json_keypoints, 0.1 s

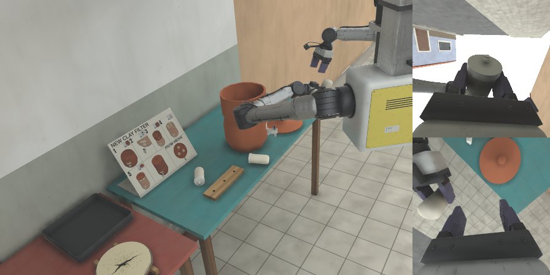R 604 80 369, -1 34 -94, 98 21 7, 68. L 487 86 279, 23 -92 -33, 97 22 7, 47. Base. Camera -1137 659 1086, 86 3 -51, -5 -99 -14
{"right": {"points": [605.7, 38.7, 481.2, 561.6, 70.6, 365.6, 647.3, 89.2, 371.4]}, "left": {"points": [460.1, 195.6, 318.7, 519.9, 93.0, 281.0, 454.6, 78.6, 276.3]}, "base": [0.0, 0.0, 0.000]}

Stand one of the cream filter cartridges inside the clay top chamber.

{"right": {"points": [604.1, 39.9, 480.4, 559.9, 71.9, 364.9, 645.6, 90.5, 370.6]}, "left": {"points": [458.5, 197.1, 318.5, 515.9, 94.0, 280.5, 455.3, 80.6, 276.3]}, "base": [-5.7, 6.5, 0.054]}
